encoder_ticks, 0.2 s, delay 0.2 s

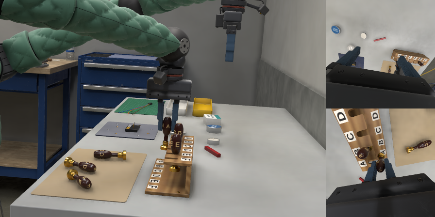R joints 125 41 -121 105 -67 78 -39, 763 -203 102, 0 0 -100, -100 -4 0, 23. L joints 117 11 -101 62 116 -97 50, 908 -45 283, 0 0 -100, 0 -100 0, 110. Torso joints 484. Camera 893 -1418 362, -11 98 -17, 99 13 6
3468,2518,668,3238,1284,2932,1607,23,3380,2178,895,2758,3363,943,2617,110,484

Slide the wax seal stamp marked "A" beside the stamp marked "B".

3455,2506,673,3207,1285,2936,1591,0,3379,2178,895,2757,3363,942,2617,110,484
